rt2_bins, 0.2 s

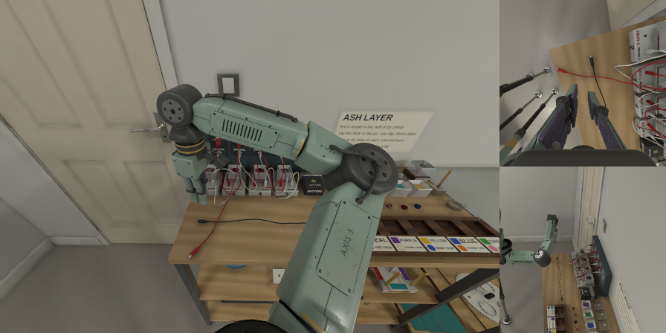R 586 142 989, 1 1 -100, 97 -26 1, 18. Base. Camera 243 2 1338, 81 1 -59, 2 -100 0

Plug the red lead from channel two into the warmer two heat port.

0 113 135 117 128 129 180 218 128 128 128
